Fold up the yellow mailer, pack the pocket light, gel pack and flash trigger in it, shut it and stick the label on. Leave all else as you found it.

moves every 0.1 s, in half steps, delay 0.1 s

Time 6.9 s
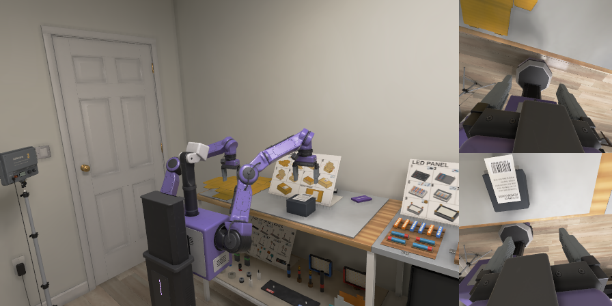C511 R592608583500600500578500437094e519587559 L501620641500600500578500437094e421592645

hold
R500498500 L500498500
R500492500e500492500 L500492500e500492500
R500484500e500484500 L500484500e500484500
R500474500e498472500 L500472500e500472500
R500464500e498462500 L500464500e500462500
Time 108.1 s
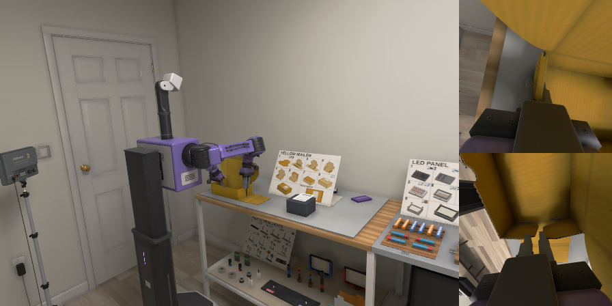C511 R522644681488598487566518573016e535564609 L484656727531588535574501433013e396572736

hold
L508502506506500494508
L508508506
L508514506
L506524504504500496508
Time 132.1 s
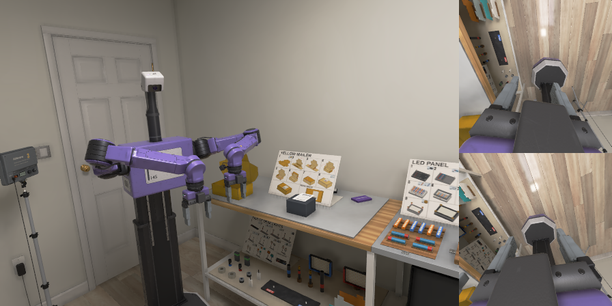C511 R465617511500600500418500443084e385540499 L505617563500600500413500450068e533556642

B473500501
B460500499
B449500498
B440500499
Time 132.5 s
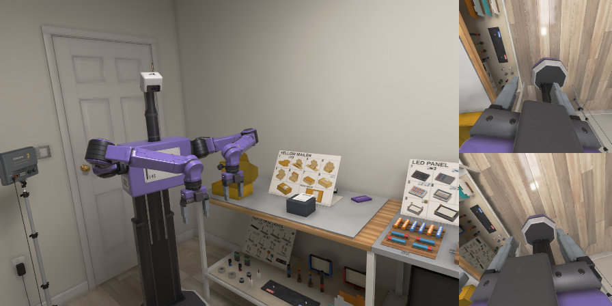C511 R461618518500600501418500442084e380540507 L500618571500600500413500450068e527556650

B435500499
B432500500
B433500500
B436500500
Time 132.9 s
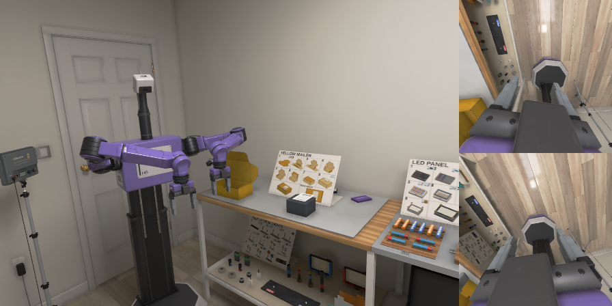C511 R445617540500600500418500442084e365540527 L485617592500600500413500450068e513556671

B442500500
B451500501
B462500501
B475500500
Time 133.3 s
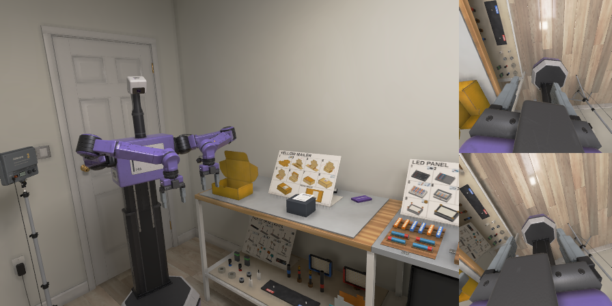C511 R430617562500600500418500442084e350540550 L470617614500600500413500450068e497556694

B488500499
B495500497
B495500492
B490500483
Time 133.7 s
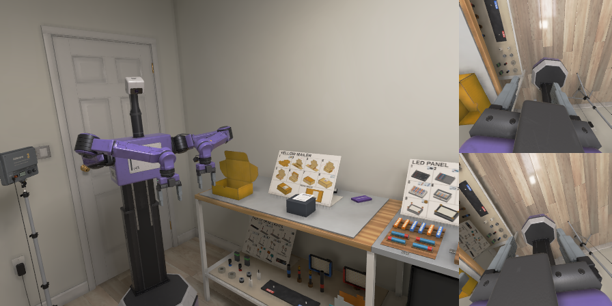C511 R427617565500600500418500443084e347540553 L467617617500600500413500450068e495556696

B485501474
R494496504 L494496504 B481501465
B476501457
R498500498 B472502450
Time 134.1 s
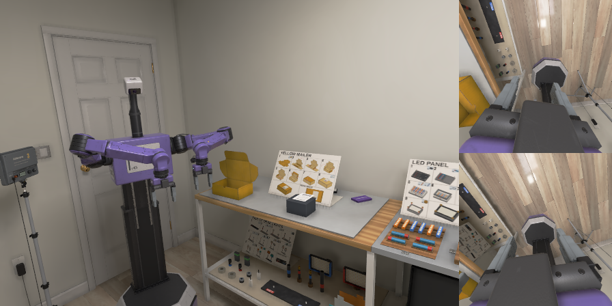C511 R417617566500600500414500448084e337540559 L461617615500600500410500456068e494556692

R498500498 L500500498 B468502443
B465502437
L496498502 B462503433
B459503426
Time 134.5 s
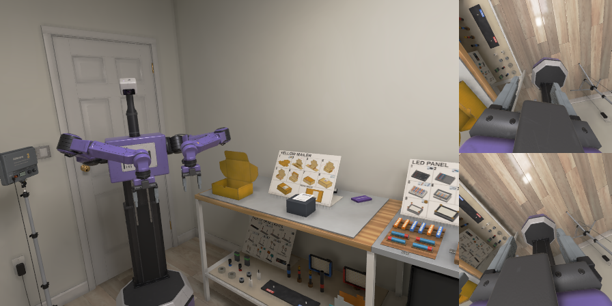C511 R395618569500600501407500462084e314540575 L445618610500600500404500471068e490556682

B456503423
B454504420
R500500502 B452504415
B451504414
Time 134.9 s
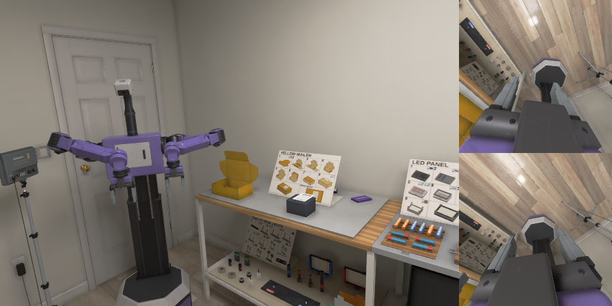C511 R364617580500600500401500483084e287540603 L422617609500600500400500492068e482556669

L498498500 B450504414
B450504411
L500500500 B450505411
B451505413
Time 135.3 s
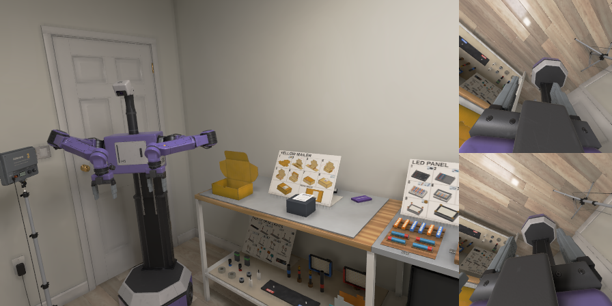C511 R333617600500600500400500508084e264540642 L397617614500600500401500517068e469556657

B452504416
B453504420
L504500500 B455504421
B457504424
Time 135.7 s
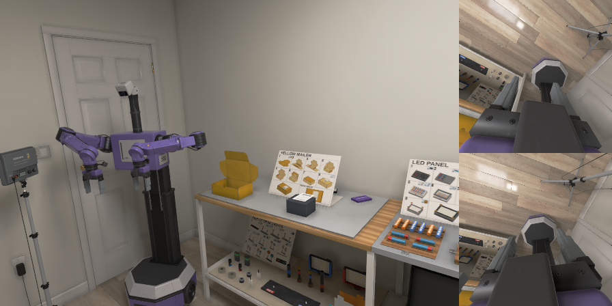C511 R309617627500600500405500532084e252540684 L374617625500600500409500541068e455556649

B460503430
B463503436
B467503442
R502500498 B470502448
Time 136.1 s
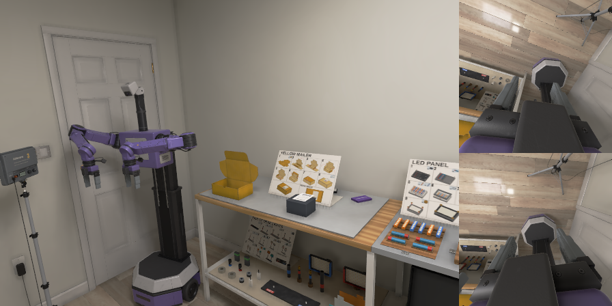C511 R294617654500600500414500551084e250540722 L358617639500600500419500559068e441556645

B474502456
L502502498 B478502463
B483502470
R500500496 B487501478
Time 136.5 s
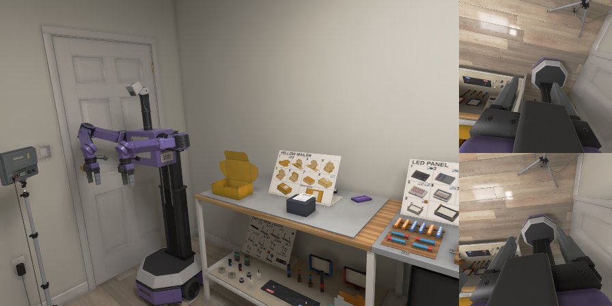C511 R288617673500600500422500562084e253540746 L348617649500600500428500569068e432556644

L502500498 B492501486
R502500496 B496501493
L502500498
hold
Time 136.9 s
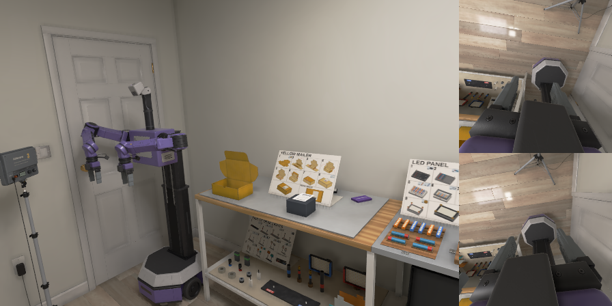C511 R286617679500600500425500566084e255540754 L347617653500600500431500572068e430556645

hold
hold
hold
hold
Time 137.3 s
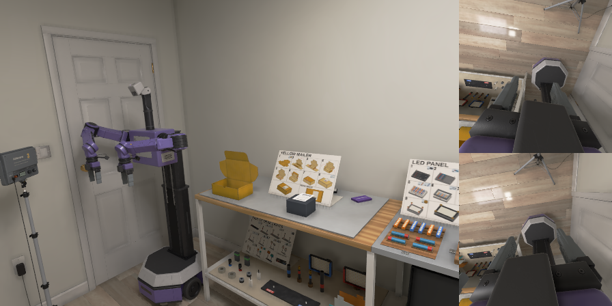C511 R286617679500600500425500566084e255540754 L347617653500600500431500572068e430556644

hold
B500500500
L498502504502502500500
L497506518508504496500
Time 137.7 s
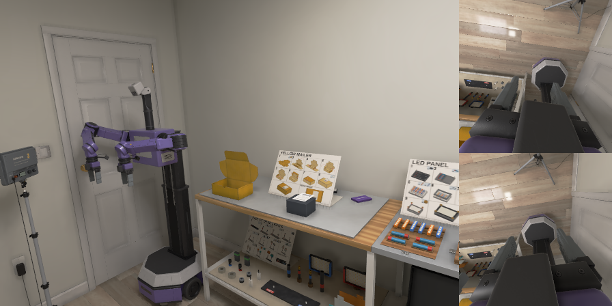C511 R286617679500600500425500566084e255540754 L346617653500600500431500572068e430556644

L495514536518510493500e476490493
L492520558529516487500e460478490
L491526578541520482500e445466488
L492526596553522480500e427460489
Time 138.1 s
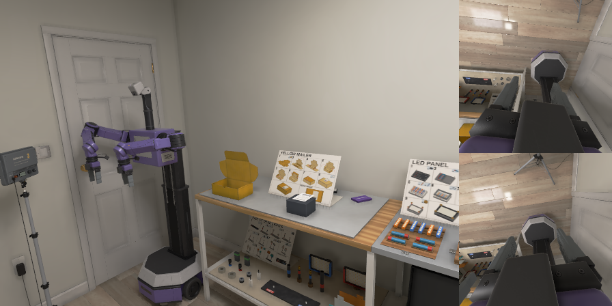C511 R286617679500600500425500566084e255540754 L346620659505599510435495576068e427555643

L490524606561520478500e414452491
L488518609565514475500e402446496
L480514599565504477500e388434506
L469510581561492480500e381426519
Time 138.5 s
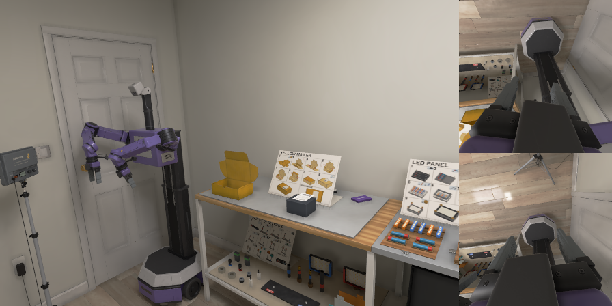C511 R286617679500600500425500566084e255540754 L344624675520590540442478578068e414548642

L450510556551478486500e377420533
L429512521536464493500e376418549
L409518478518452503500e376416565
L397520430498446512500e381418579
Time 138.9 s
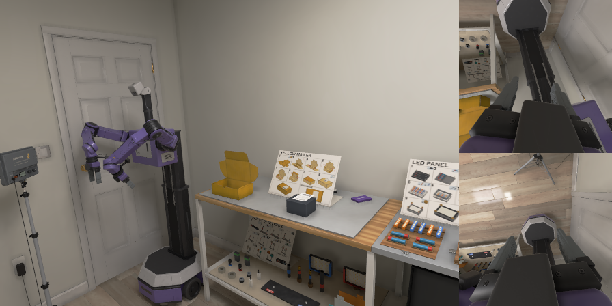C511 R286617679500600500425500566084e255540754 L337625684521573565431464563068e395536646

L403518384479450519500e390422590
L428508345461462522500e398430600
L465496315445482522500e410438604
L502478300435500519500e424448603
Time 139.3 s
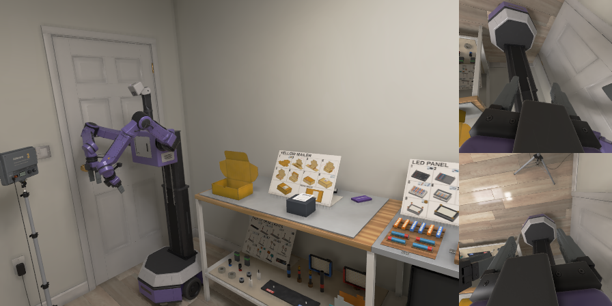C511 R286617679500600500425500566084e255540754 L323628667499580560421463548068e377524659

L532462297428516511500e436460595
L550444308430526505500e447470586
L553430328434530499500e457476576
L550424354444528496500e465482565
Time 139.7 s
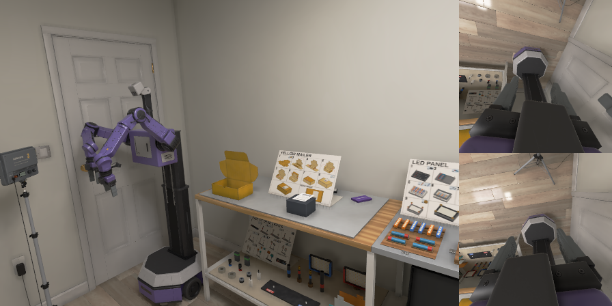C511 R286617679500600500425500566084e255540754 L327623636495596528427478565068e366517674

L541426384454524494500e472488553
L531440417464518495500e480494541
L520458447476512495500e487496529
Le493498516
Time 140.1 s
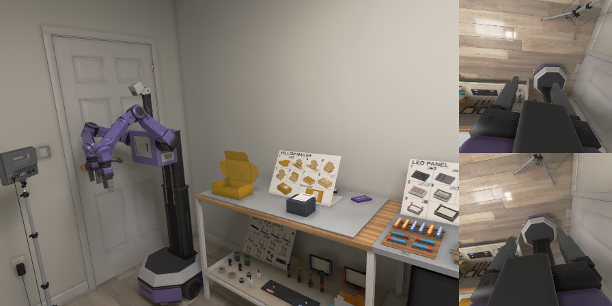C511 R286617679500600500425500566084e255540754 L333612618499600504436496577068e362515682

hold
L502498496
L500500500500502500500
L500500500
hold
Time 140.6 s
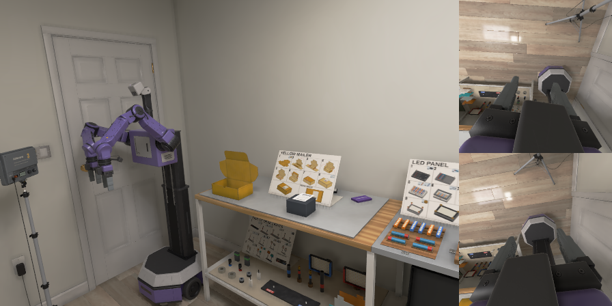C511 R286617679500600500425500566084e255540754 L334610616500600500437500578068e361515684

B497500499
B489500497
B478500494
B466500493
